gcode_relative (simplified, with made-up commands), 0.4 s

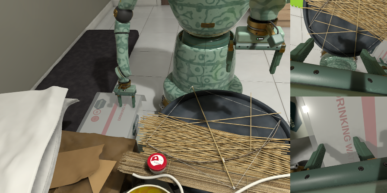R 275 -411 238, 21 2 -98, 0 -100 -1, 67. L 569 118 716, 0 0 -100, 0 -100 0, 110. Camera 1175 -36 1120, -73 -21 -65, -20 97 -9

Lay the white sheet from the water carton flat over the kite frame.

T1 G91 G1 X0.3 Y0.3 Z-6.6
